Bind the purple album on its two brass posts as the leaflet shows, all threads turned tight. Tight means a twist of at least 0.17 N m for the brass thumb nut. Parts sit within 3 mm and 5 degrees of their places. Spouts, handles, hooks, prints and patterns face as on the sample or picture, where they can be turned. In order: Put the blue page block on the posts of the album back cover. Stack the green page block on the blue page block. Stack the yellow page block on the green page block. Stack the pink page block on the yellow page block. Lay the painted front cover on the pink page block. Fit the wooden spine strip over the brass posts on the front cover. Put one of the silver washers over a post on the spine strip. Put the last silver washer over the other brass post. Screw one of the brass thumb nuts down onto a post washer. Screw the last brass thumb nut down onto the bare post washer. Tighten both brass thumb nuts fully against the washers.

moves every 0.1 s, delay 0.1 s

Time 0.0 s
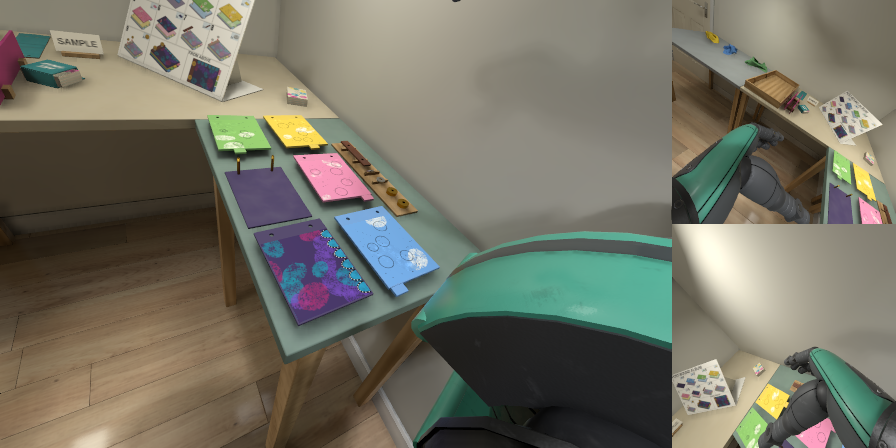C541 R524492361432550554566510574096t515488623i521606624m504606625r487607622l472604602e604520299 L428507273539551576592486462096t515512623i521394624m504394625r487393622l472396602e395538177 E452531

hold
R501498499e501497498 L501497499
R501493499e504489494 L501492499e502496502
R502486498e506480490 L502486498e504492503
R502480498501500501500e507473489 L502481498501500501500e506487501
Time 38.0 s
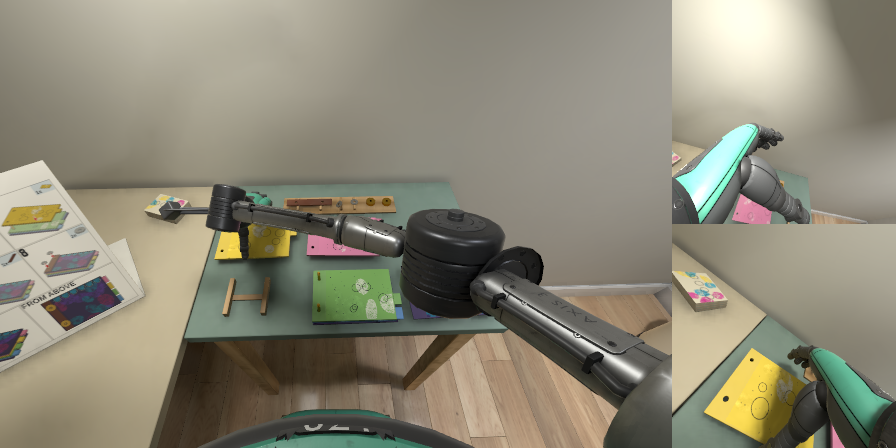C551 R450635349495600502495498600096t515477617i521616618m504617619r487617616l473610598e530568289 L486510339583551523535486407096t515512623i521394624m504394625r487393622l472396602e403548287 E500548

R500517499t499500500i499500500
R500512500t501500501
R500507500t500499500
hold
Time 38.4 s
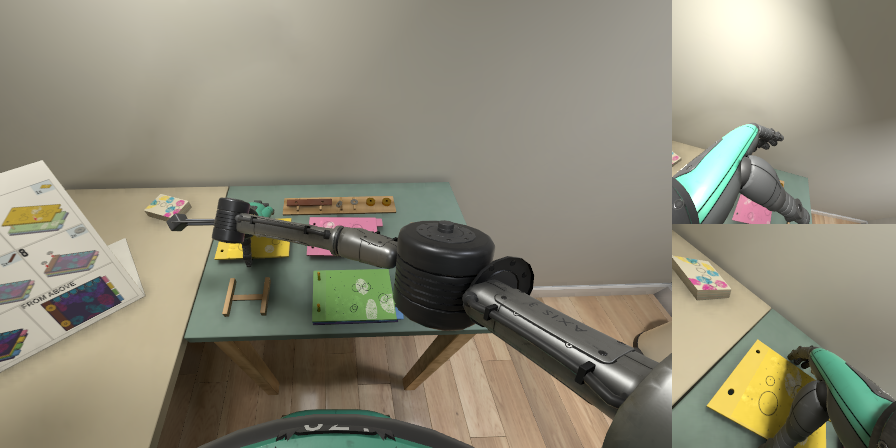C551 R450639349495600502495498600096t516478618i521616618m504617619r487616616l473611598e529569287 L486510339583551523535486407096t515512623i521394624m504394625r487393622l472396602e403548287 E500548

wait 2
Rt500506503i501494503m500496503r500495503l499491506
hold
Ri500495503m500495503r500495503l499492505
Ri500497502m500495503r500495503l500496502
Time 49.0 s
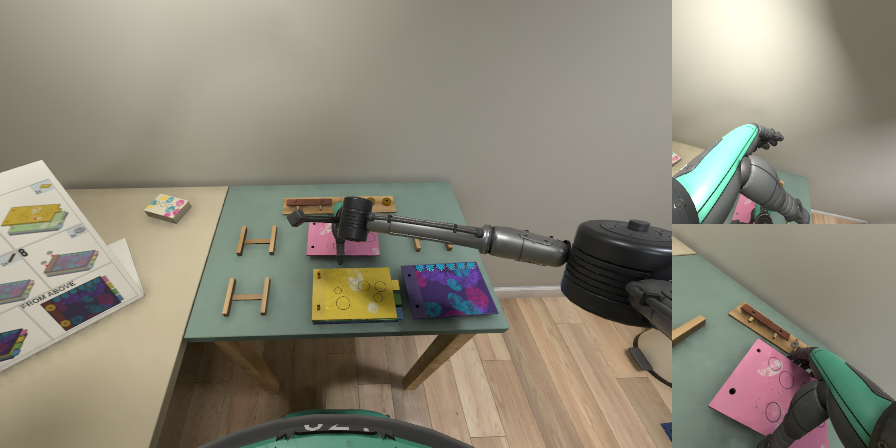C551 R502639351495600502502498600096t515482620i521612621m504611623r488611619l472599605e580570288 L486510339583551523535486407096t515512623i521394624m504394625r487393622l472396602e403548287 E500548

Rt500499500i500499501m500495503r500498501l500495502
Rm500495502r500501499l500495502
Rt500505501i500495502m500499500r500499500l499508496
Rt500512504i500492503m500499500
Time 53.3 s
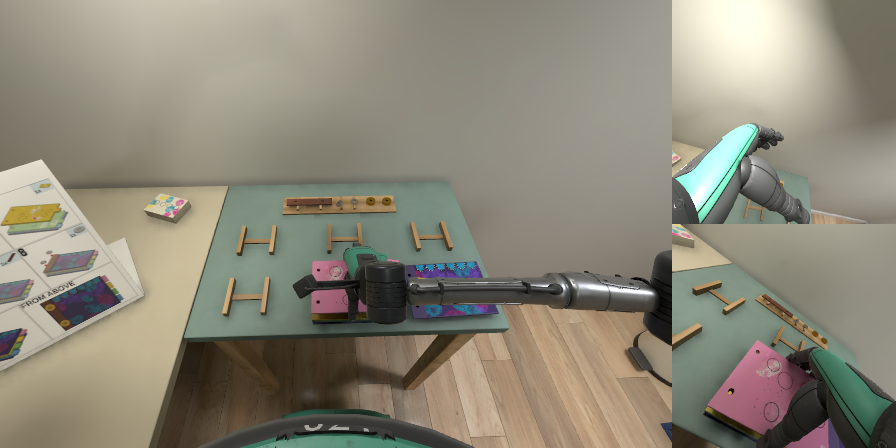C551 R507631315492600502497498600096t516484622i521612622m504609624r488610620l473599605e597570278 L486510339583551523535486407096t515512623i521394624m504394625r487393622l472396602e403548287 E500548

R500504501
R500503501
R500502500500500501500
R501504500499500503500
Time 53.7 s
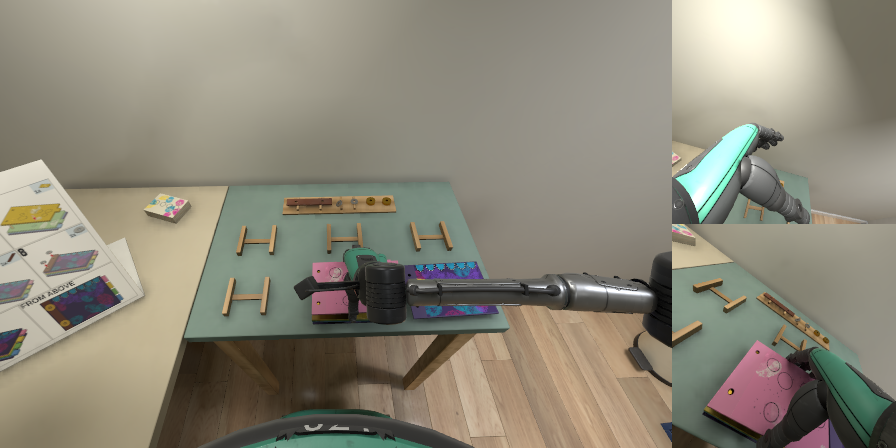C551 R507633315492600501497498600096t516484621i521612622m504609624r488610620l473600605e597570277 L486510339583551523535486407096t515512623i521394624m504394625r487393622l472396602e403548287 E500548

R502506500497500506500
R502506501495501505500t496511502i500487504r501494502
R502504501495501502500
R500503501e499497503
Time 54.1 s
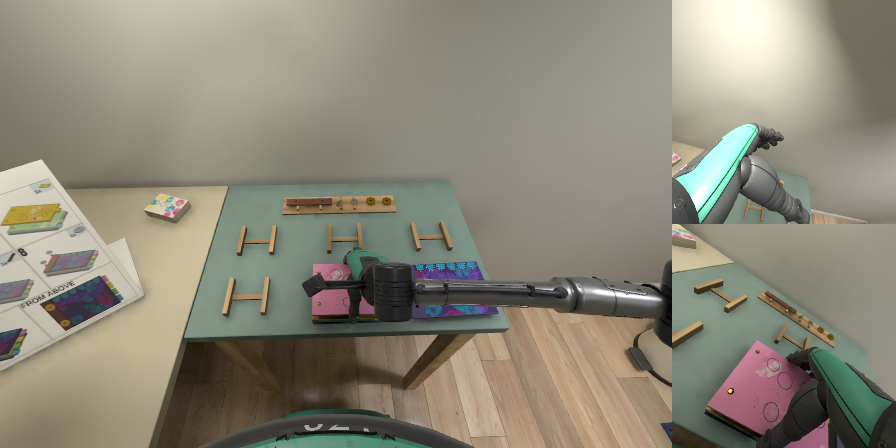C551 R507635315486599497497503600096t516484621i521611622m504608624r488610620l473600605e599570276 L486510339583551523535486407096t515512623i521394624m504394625r487393622l472396602e403548287 E500548

R500502500501500498500
R499505499504500496500
R498507499505500495500
R499505499504500496500
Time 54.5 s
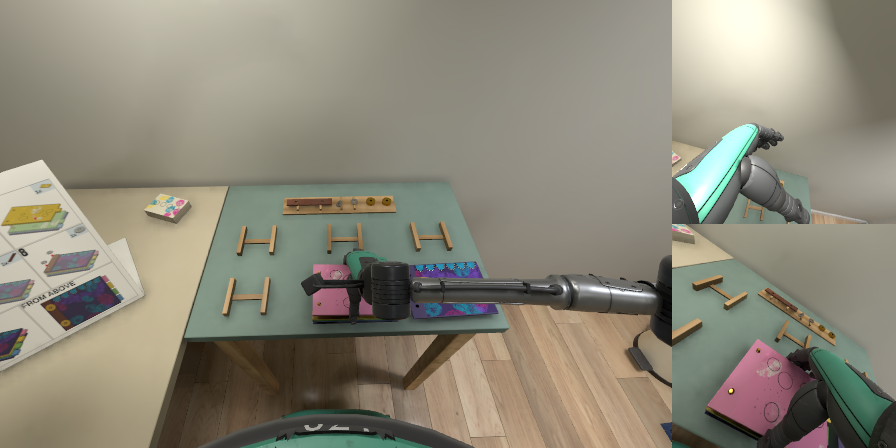C551 R507637315490599499497501600096t515484621i522611622m504608624r488610620l473600605e596571277 L486510339583551523535486407096t515512623i521394624m504394625r487393622l472396602e403548287 E500548

hold
hold
R500501500
Rt498508502i500491503m500495501r500495502l500501500
Rt499503501i500497502m500498501r500498501
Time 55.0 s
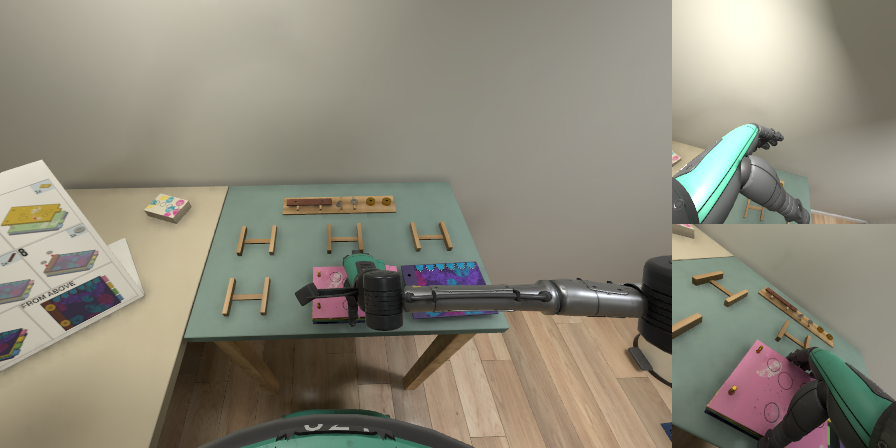C551 R507638315492600501497498600096t515484621i522611622m504609624r488610620l473600604e596572277 L486510339583551523535486407096t515512623i521394624m504394625r487393622l472396602e403548287 E500548

R500500500t500499500i500501500m500501500r500501500
R500499500t500499499i500501499m500501499r500501499
R500495500t500499499i500502498m500502498r500502498l500501499
R500486500t500498498i500505497m500503498r500503498l500502499
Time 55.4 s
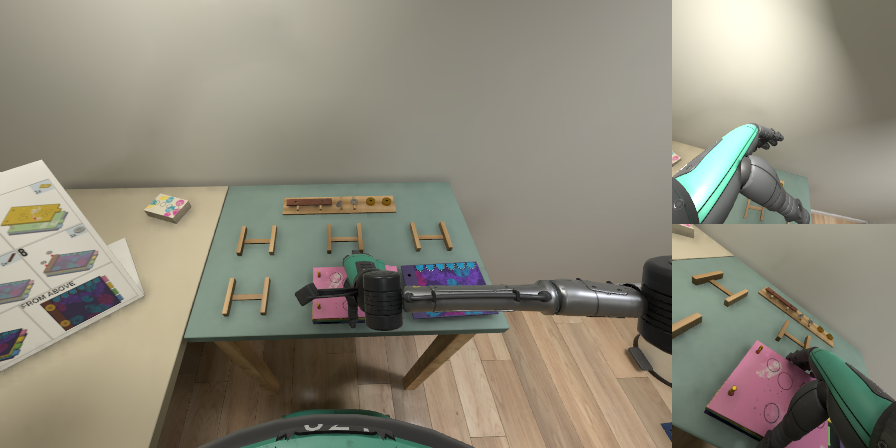C551 R507637315492600501497498600096t515481620i522612622m504610624r488611620l473601604e596571277 L486510339583551523535486407096t515512623i521394624m504394625r487393622l472396602e403548287 E500548

R502477499t500495497i500506496m500506496r500506496l500506497
R513472500t500492495i500507494m500511493r500508495l500512492
R526473500t503492495i500509493r500507495l499514489e526478491
R542484501500499499500t501495497i500505495r500506496
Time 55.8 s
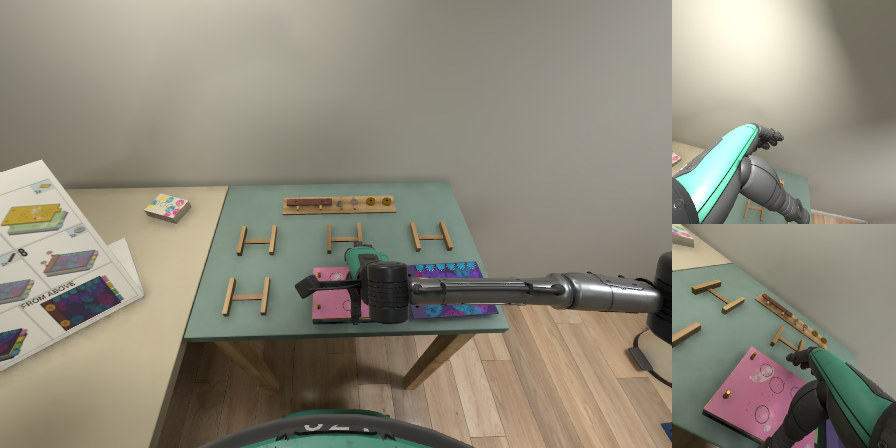C551 R511628315492600502497498600096t515475617i521616619m504618618r488618615l473609599e602566276 L486510339583551523535486407096t515512623i521394624m504394625r487393622l472396602e403548287 E500548

R552496501t499499498i500504496
R557504500499500499500
R556504500
R555503501500500499500
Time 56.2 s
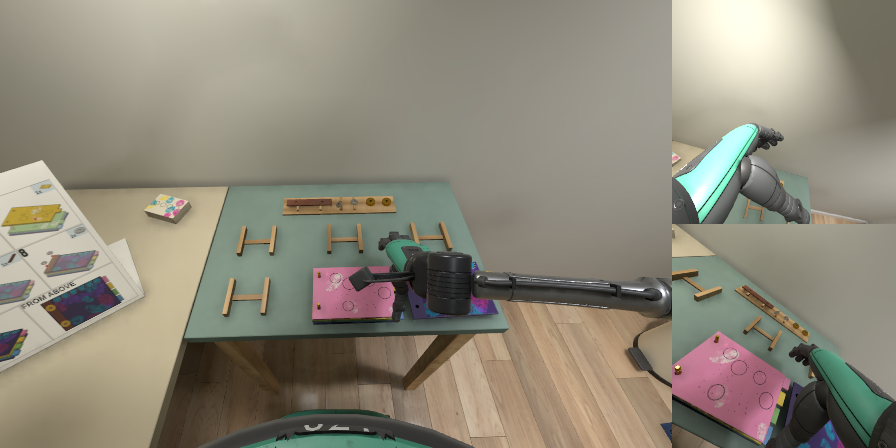C551 R534627315493600501496499600096t515474614i522621614m504622616r488622612l472616593e617557261 L486510339583551523535486407096t515512623i521394624m504394625r487393622l472396602e403548287 E500548

R553503501l500502498
R544503500
R531502500500500499500
R516501500
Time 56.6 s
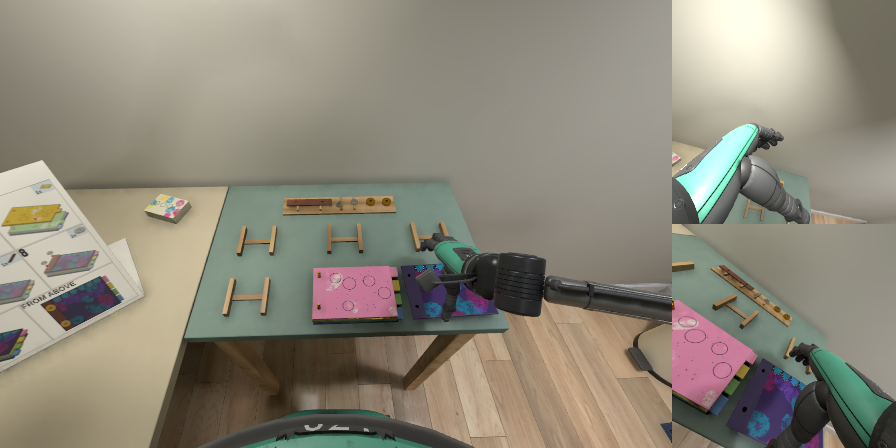C551 R551628316494600502496498600096t515474615i521621614m504622616r488622612l472616593e625548248 L486510339583551523535486407096t515512623i521394624m504394625r487393622l472396602e403548287 E500548

hold
hold
hold
R500500500
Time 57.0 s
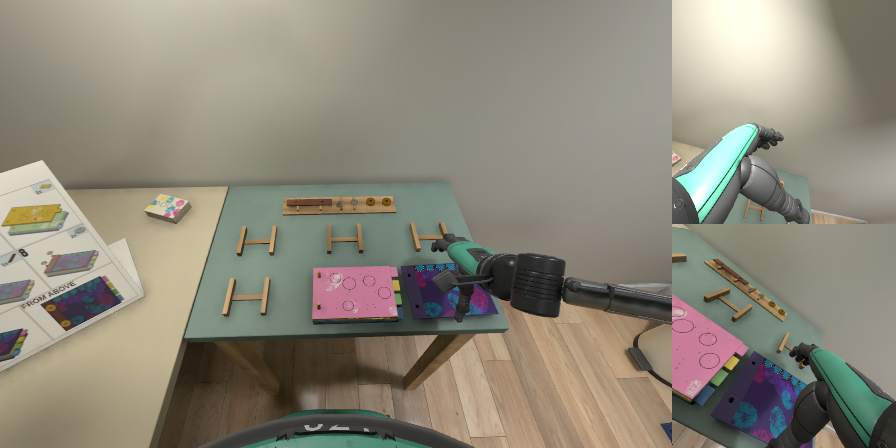C551 R554628316495600502496498600096t515474615i521621614m504622616r488622612l472617593e625548247 L486510339583551523535486407096t515512623i521394624m504394625r487393622l472396602e403548287 E500548

hold
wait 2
R503508502500499500500t500500501i500500501m500499500r500497502l500499501
R506516503500498500500t500504502i499500500m500498501
R505521503500498500500t500501501i500500501m500497502
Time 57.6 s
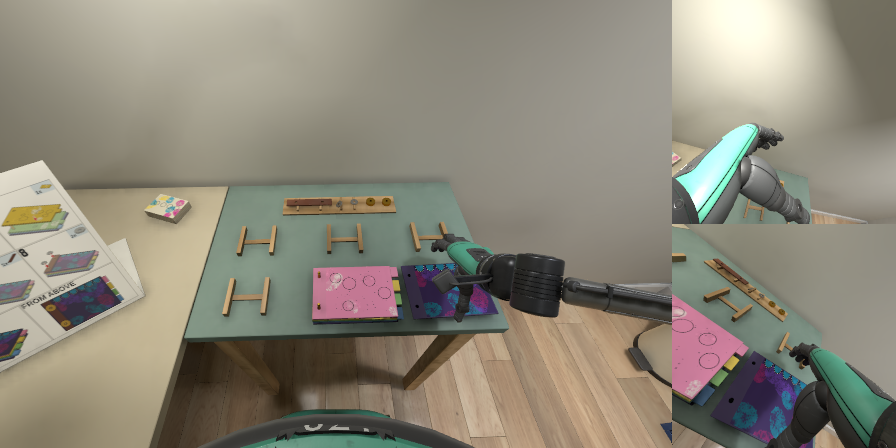C551 R555631316495600501495498600096t515474615i521621614m504621616r488621613l472616593e625549248 L486510339583551523535486407096t515512623i521394624m504394625r487393622l472396602e403548287 E500548

R503520502t500501500i500499500m500499500e498504506
R501517501t500504502i500497502m500499500
R500512500t500499499i500499500
Rt500503501i500498501m500498501
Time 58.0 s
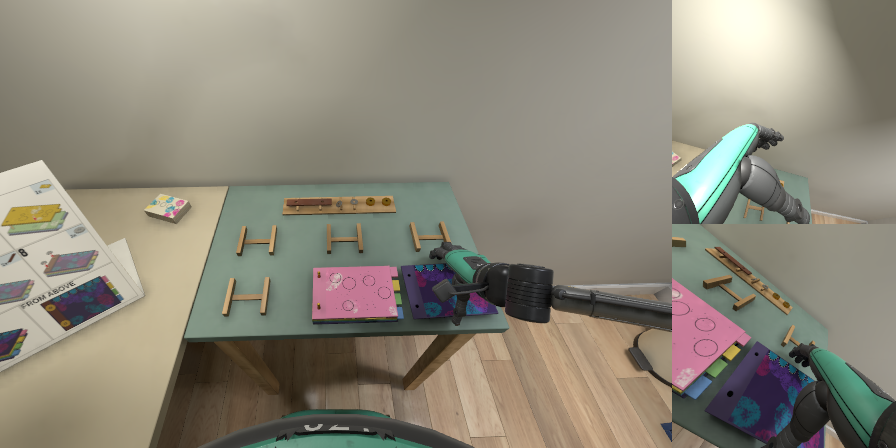C551 R556638317495600501494498600096t515477616i521619615m504619617r488619614l472616594e624550250 L486510339583551523535486407096t515512623i521394624m504394625r487393622l472396602e403548287 E500548

R500502499t501506503i500496502m500497502
Rt501508503
R500500500t500496499i500501500m500501500
Rt500493497
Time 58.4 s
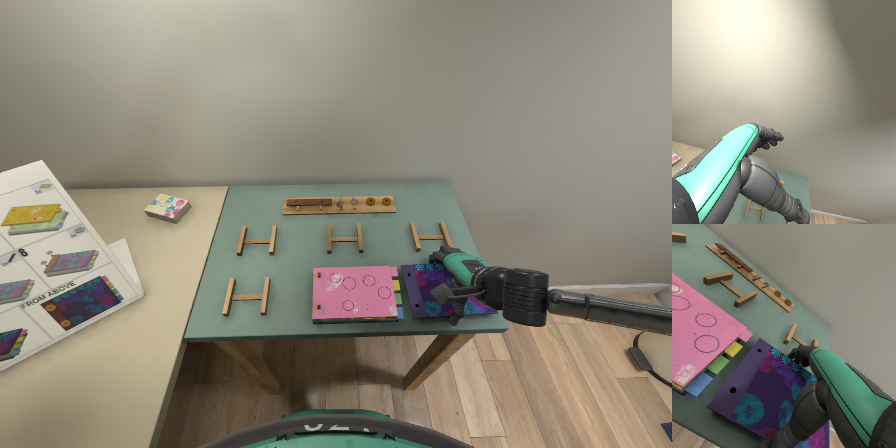C551 R556639317495600502494498600096t515482618i521616617m504617618r488619614l472616594e624551250 L486510339583551523535486407096t515512623i521394624m504394625r487393622l472396602e403548287 E500548

Ri500503499m500498502r500497502l500497502
Rt500498499i500502499m500496503r500495503l500495504
Rm500495503r500495503
Rm500495503r500495503l500495504
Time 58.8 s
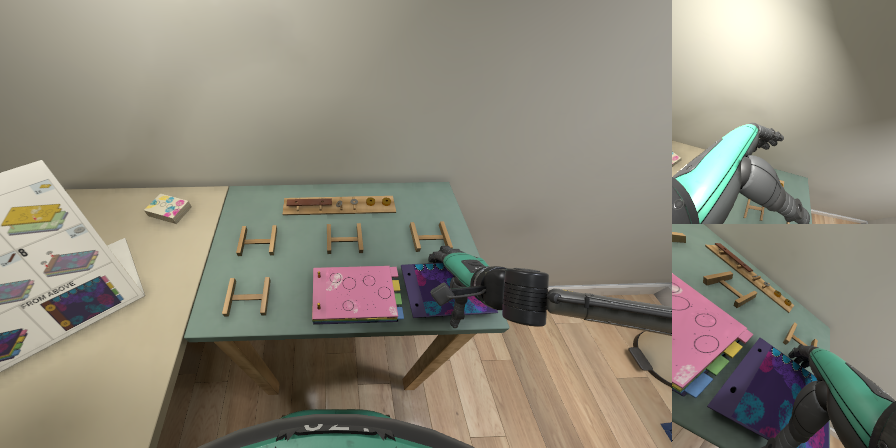C551 R556639317495600502494498600096t515475616i521620616m504615620r488616616l472612596e624551250 L486510339583551523535486407096t515512623i521394624m504394625r487393622l472396602e403548287 E500548

Rm500495503r500496503l500495504
Rm500495503r500496503l500495504
Rm500495503r500495503l500495503
Rm500495502r500494502l500495503
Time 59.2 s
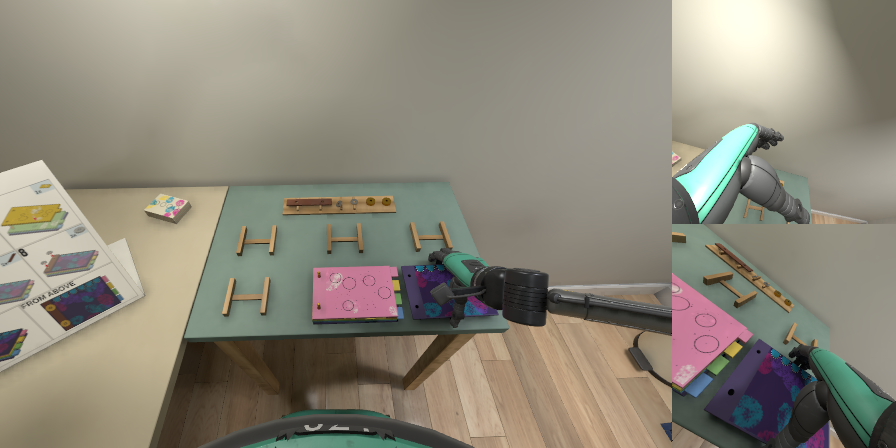C551 R556639317495600502494498600096t515475616i521620615m504609624r488610620l472605602e624551250 L486510339583551523535486407096t515512623i521394624m504394625r487393622l472396602e403548287 E500548

Rm500495501r500494501
Ri500499500m500499500r500499500l500501500
Rt499506502i500497501m500499500r500501500l500503498
Rt499511504i500495502m500498500r500502500
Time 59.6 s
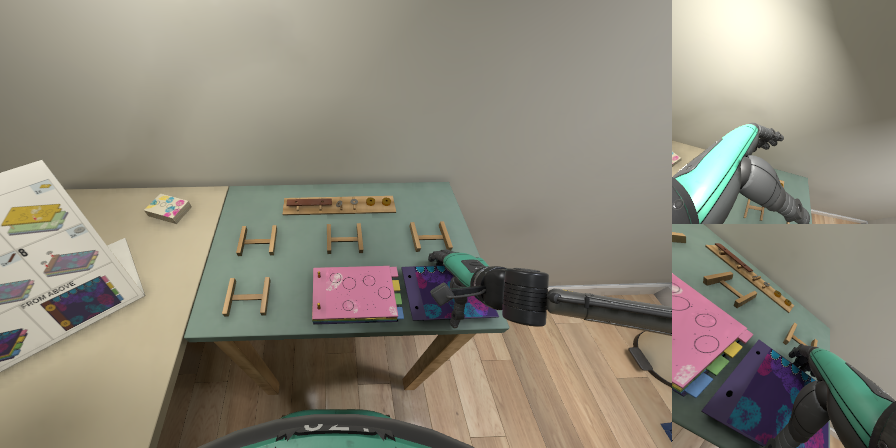C551 R556639317495600502494498600096t515476616i521619616m504607625r488608621l472604602e624551250 L486510339583551523535486407096t515512623i521394624m504394625r487393622l472396602e403548287 E500548

Rt499514505i500494503m500496501r500499500
Rt499510504m500494501r500495501
Rt498506503m500491502
Rm501490502
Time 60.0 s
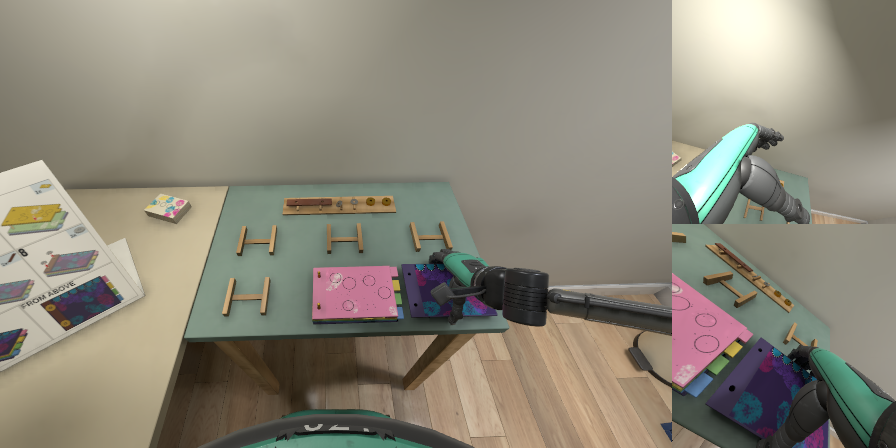C551 R556639317495600501494498600096t517482619i521614618m504610624r487611619l473603603e624551250 L486510339583551523535486407096t515512623i521394624m504394625r487393622l472396602e403548287 E500548

R500500500t497505501m501490502
Rt497506501
R500499500
R500495500
R500486500t496505501r501494502
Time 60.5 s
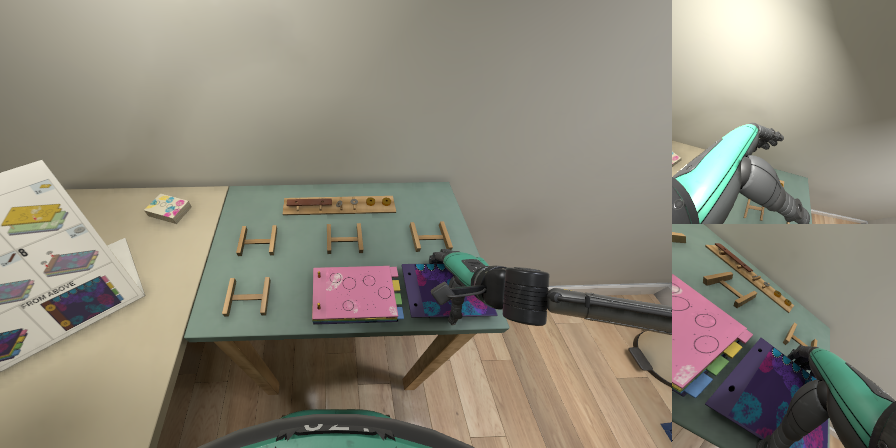C551 R556639317495600501494498600096t516481619i521614618m504609624r487611620l473603603e624550250 L486510339583551523535486407096t515512623i521394624m504394625r487393622l472396602e403548287 E500548

R498477500
R490471500
R477472498t496504501r501494502
R461482498
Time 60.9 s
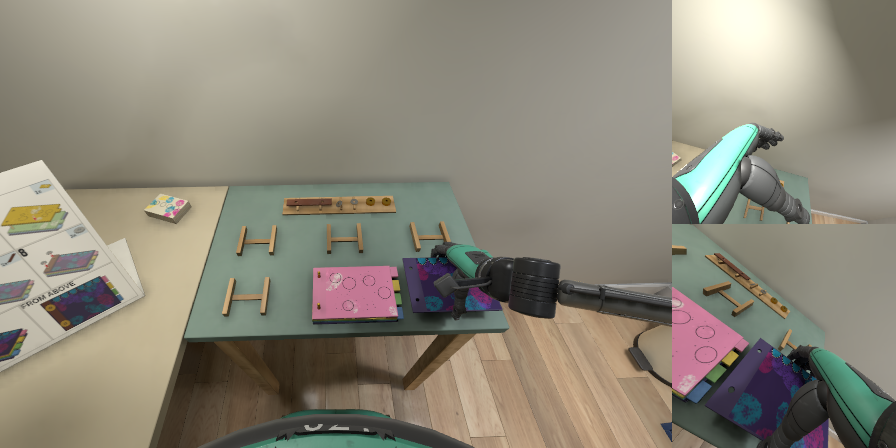C551 R552628317495600502494498600096t515481619i521613618m504609625r488610620l473603603e624548250 L486510339583551523535486407096t515512623i521394624m504394625r487393622l472396602e403548287 E500548

R449493498500501500500
R442500498e471527545
R441501498500502500500
R443501498
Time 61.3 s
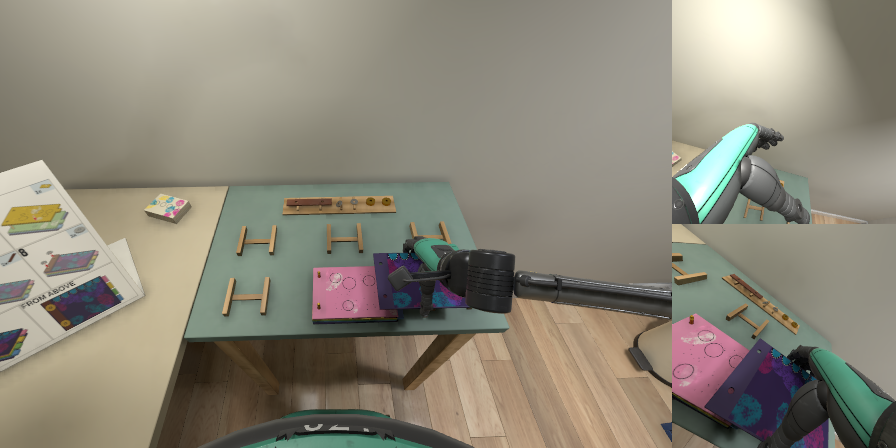C551 R533627316495600502495498600096t515480619i521613618m504608625r488610620l473603603e614558266 L486510339583551524535486407096t515512623i521394624m504394625r487393622l472396602e403548287 E500548

R447503497500501500500
R462508498
R479511499e480511512
R493509500t498505501r501493502
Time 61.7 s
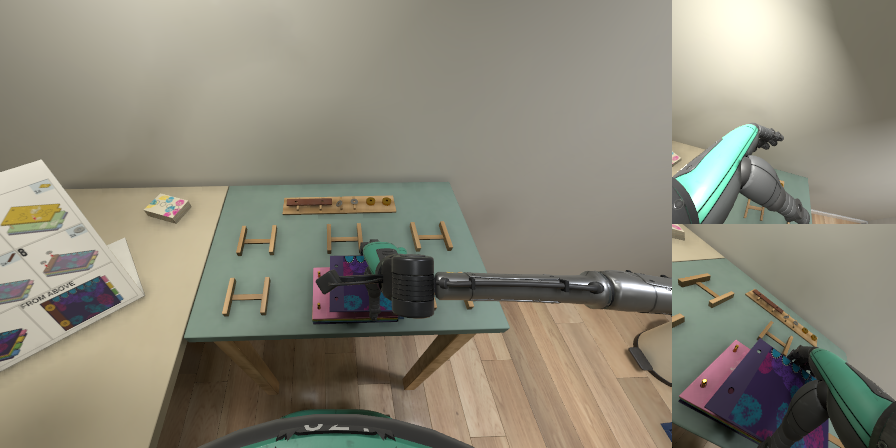C551 R514629315495600501497498600096t515480619i521613618m504608625r488610620l473603603e601567276 L486510339583551523535486407096t515512623i521394624m504394625r487393622l472396602e403548287 E500548

hold
hold
hold
hold
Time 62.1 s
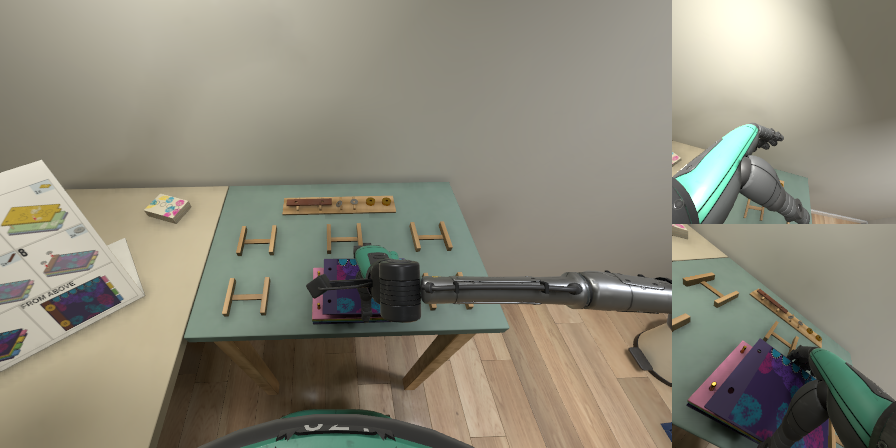C551 R513631315495600502497498600096t515480618i521613618m504608625r488609620l473603603e600567276 L486510339583551523535486407096t515512623i521394624m504394625r487393622l472396602e403548287 E500548

R495501500501499500500
R489502500501498501500
R486503500501498501500
R488502501501498501500
